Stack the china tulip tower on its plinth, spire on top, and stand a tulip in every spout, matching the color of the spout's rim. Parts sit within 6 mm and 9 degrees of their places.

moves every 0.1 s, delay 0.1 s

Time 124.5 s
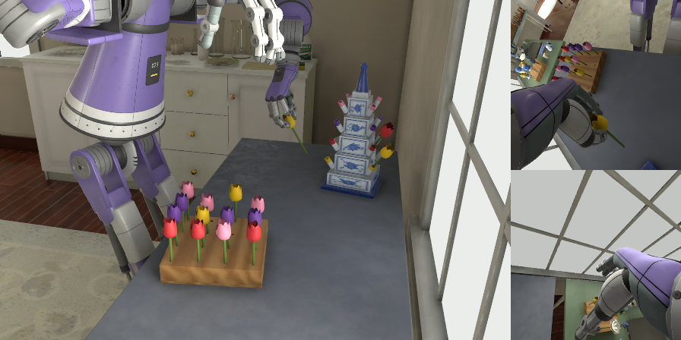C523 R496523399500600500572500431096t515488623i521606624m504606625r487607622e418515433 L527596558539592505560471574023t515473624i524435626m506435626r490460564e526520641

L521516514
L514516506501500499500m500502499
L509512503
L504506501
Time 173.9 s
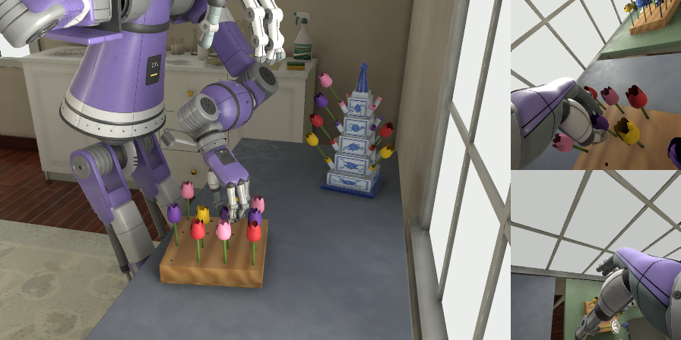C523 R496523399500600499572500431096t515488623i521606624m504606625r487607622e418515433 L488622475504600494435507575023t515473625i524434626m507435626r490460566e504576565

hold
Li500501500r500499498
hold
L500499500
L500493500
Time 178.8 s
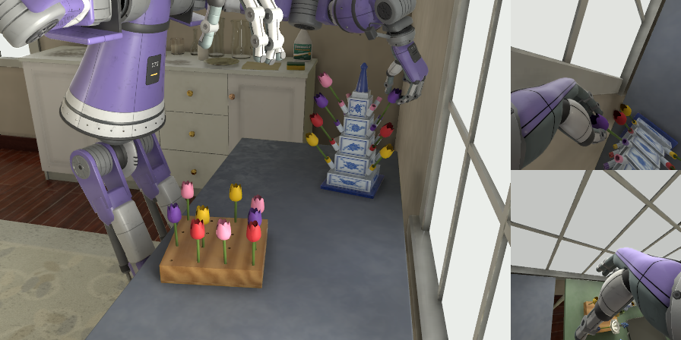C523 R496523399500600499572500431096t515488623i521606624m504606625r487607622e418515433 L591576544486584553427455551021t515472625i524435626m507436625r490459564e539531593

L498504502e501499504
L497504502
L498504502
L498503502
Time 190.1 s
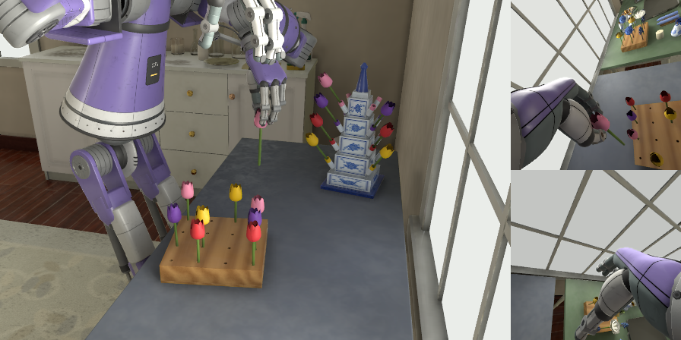C523 R496523399500600500572500431096t515488623i521606624m504606625r487607622e418515433 L508574495501600504459497591022t515472624i524435626m507435625r490459564e530551578

L547487527507498502500
L548489526507498502500
L548489526507498502500
L547490525507498502500
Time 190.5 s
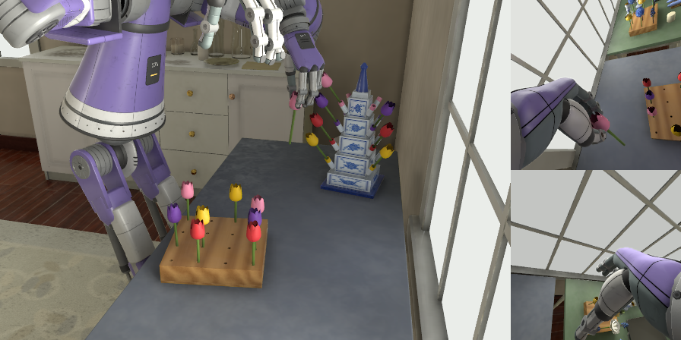C523 R496523399500600500572500431096t515488623i521606624m504606625r487607622e418515433 L528568507497599514457486589022t515472624i524435626m507435625r490459564e535545590

L549489525507498501500e506481517
L548490525507498501500
L547489525507498502500
L548490526507498502500
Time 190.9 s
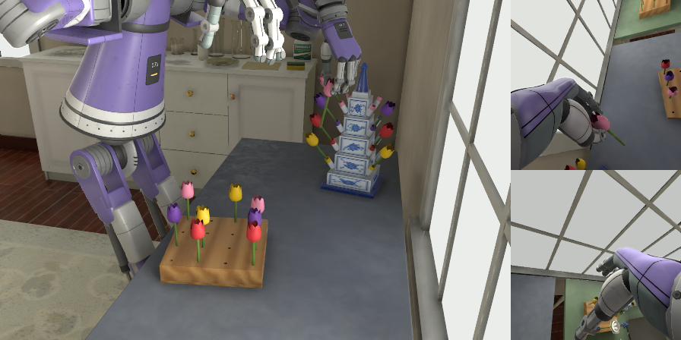C523 R496523399500600499572499431096t515488623i521606624m504606625r487607622e418515433 L549563517494597524455476586022t515472624i524435626m507435625r490459564e538538596

L548489525507498501500
L548490525507498501500
L548489525507499502500
L546490525507499502500t501498500
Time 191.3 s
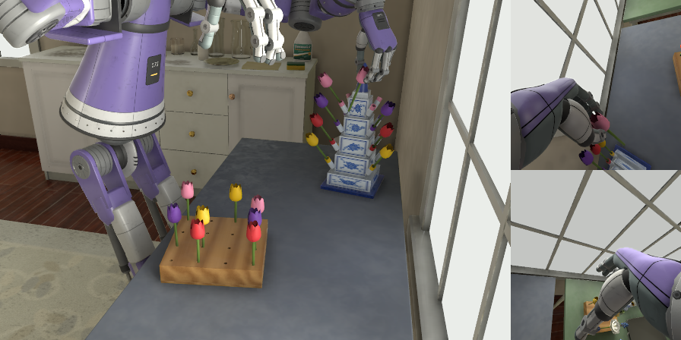C523 R496523399500600499572499431096t515488623i521606624m504606625r487607622e418515433 L569559529490594534453466582022t515472624i524435626m507435625r490459564e539531597

L545493526507498501500
L540498526506498500500
L526507523504499500500
L511515519
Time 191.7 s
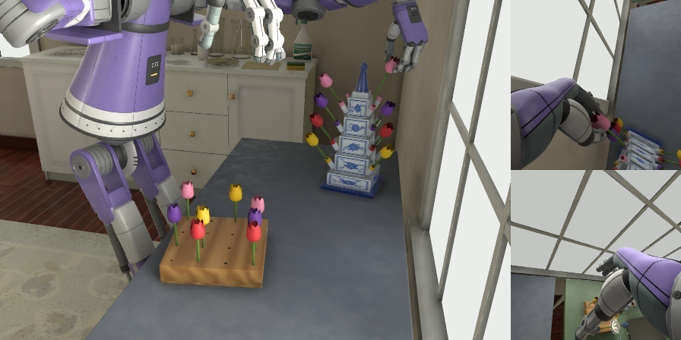C523 R496523399500600499572499431096t515488623i521606624m504606625r487607622e418515433 L588556540486590542453457577022t515472625i524435626m507435625r490459564e540524593

L501517514
L498513510
L498507504
hold
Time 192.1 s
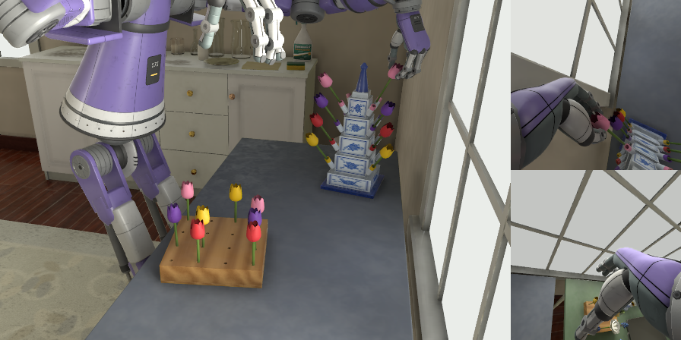C523 R496523399500600499572500431096t515488623i521606624m504606625r487607622e418515433 L590561546487589544453456576022t515472625i524435626m507435625r490459564e540527597

hold
hold
hold
L499502501
L499504503
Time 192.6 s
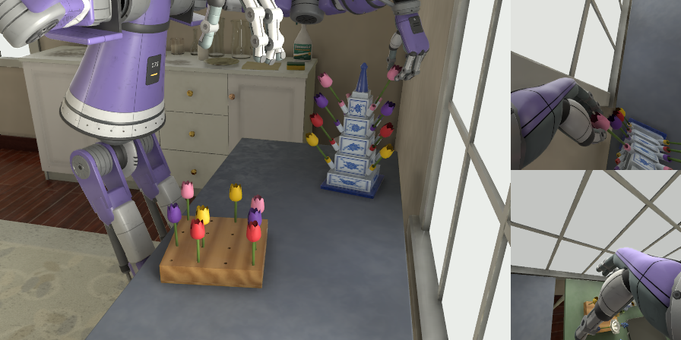C523 R496523399500600499572500431096t515488623i521606624m504606625r487607622e418515433 L590562547487589544453456576022t515472625i524435626m507435625r490459564e540527597

L499505504
L500504504
L499503503
L499502502
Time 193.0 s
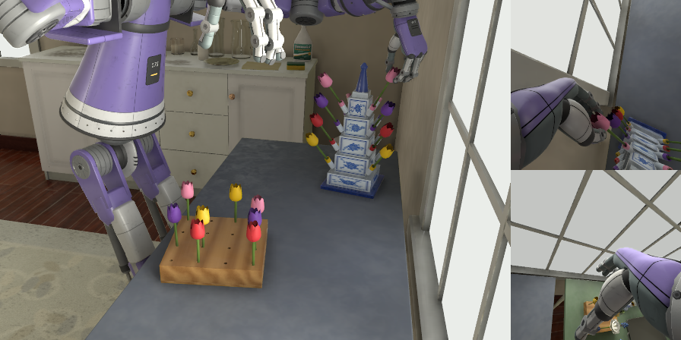C523 R496523399500600500572500431096t515488623i521606624m504606625r487607622e418515433 L590564548487589544453456576022t515472625i524435626m507435625r490459564e539528599

L499503501
L499503501
L499503502
L499504503
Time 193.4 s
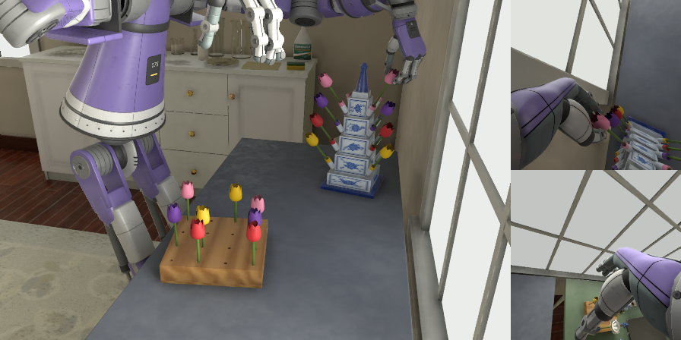C523 R496523399500600500572500431096t515488623i521606624m504606625r487607622e418515433 L589565549487589544453456576022t515472625i524435626m507435625r490459564e539529600

L499505503
L499504503
L499504503
L499504503
